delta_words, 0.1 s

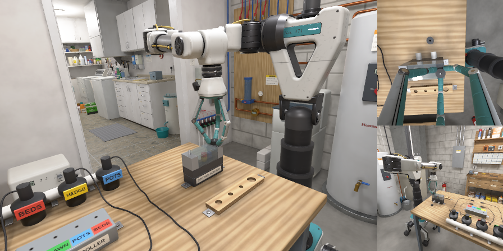R 64 259 631, 0 100 0, 100 0 10, 19, tips 0 -15 197, 15 6 198, -14 10 199. Base. Camera 365, -2 30 95, 100 7 0

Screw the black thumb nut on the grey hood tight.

R up 1 cw 7 open 15t500525490i456490479m537470477 B500500500
